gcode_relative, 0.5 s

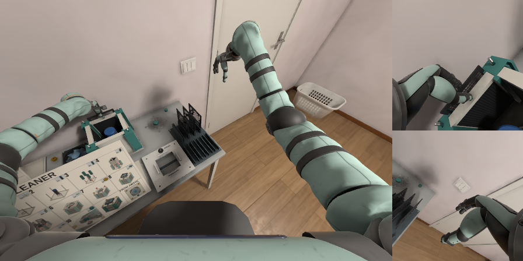R 645 -106 375, 0 -1 -100, 92 40 0, 64, tips 13 1 104, 18 77 106, 4 78 105. L 592 515 182, 10 7 -99, -89 -44 -12, 13, tips 21 -18 106, 17 -44 105, 4 -43 105. Base. Head 0 52. Camera 77 1 707, 61 0 -79, 0 -100 0

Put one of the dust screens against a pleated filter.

T1 G91 G1 X0.0 Y0.0 Z0.0 A0.0 B0.0 C0.0 S64.1
T2 G91 G1 X0.4 Y0.2 Z-0.3 A0.0 B0.0 C0.0 S35.4
T2 M100 (thumb) -8.4 14.2 -2.4
T2 M100 (middle) 0.0 1.3 0.1
